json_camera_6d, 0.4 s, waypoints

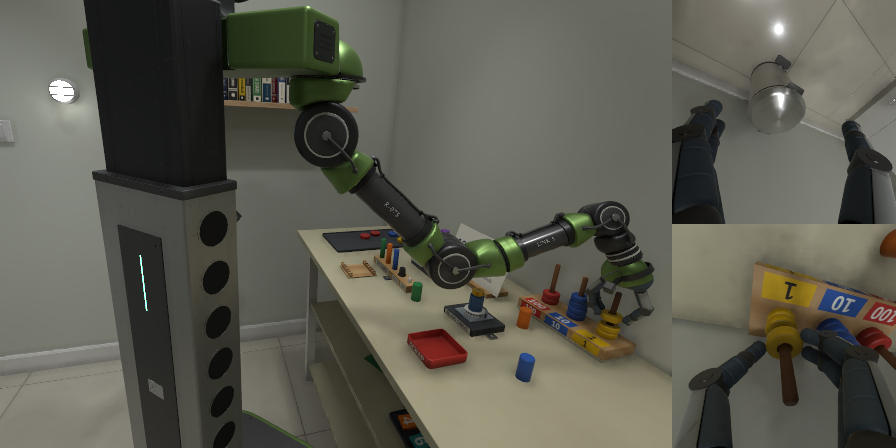R 644 206 840, 12 86 49, -61 -32 72, 38, tips 0 -28 146, 12 26 147, -12 27 147. L -576 163 1549, -35 90 27, -66 -2 -76, 126, tips 0 75 145, 12 -74 147, -12 -74 147. Base. Camera 1292, 5 -95 -30
{"right": {"position": [0.644, 0.206, 0.840], "rotation": [-0.784, 0.384, -0.488, -0.609, -0.324, 0.724], "gripper": 0.038, "thumb": [0.000, -0.028, 0.146], "index": [0.012, 0.026, 0.147], "middle": [-0.012, 0.027, 0.147]}, "left": {"position": [-0.576, 0.163, 1.549], "rotation": [0.672, 0.441, -0.595, -0.655, -0.021, -0.755], "gripper": 0.126, "thumb": [0.000, 0.075, 0.145], "index": [0.012, -0.074, 0.147], "middle": [-0.012, -0.074, 0.147]}, "base": [0.000, 0.000, 0.000]}

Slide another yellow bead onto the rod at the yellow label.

{"right": {"position": [0.628, 0.113, 0.812], "rotation": [-0.770, 0.446, -0.457, -0.604, -0.276, 0.748], "gripper": 0.071, "thumb": [0.000, -0.045, 0.146], "index": [0.012, 0.044, 0.147], "middle": [-0.012, 0.044, 0.146]}, "left": {"position": [-0.576, 0.163, 1.549], "rotation": [0.672, 0.440, -0.596, -0.656, -0.021, -0.755], "gripper": 0.126, "thumb": [0.000, 0.075, 0.145], "index": [0.012, -0.074, 0.147], "middle": [-0.012, -0.074, 0.147]}, "base": [0.000, 0.000, 0.000]}
